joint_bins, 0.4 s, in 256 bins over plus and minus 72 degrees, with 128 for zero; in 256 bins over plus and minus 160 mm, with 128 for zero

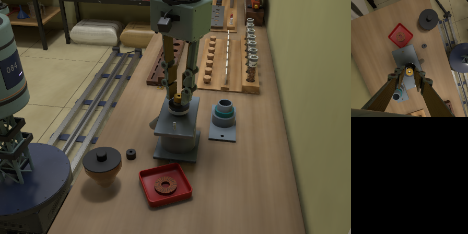R joints 21 44 89 0 47 -84, 830 -315 181, 0 0 -100, -89 46 0, 34. Torso joints 164. Camera 940 -1075 637, -13 81 -57, 99 16 1

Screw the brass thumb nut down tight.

128 128 128 128 128 65 50 128
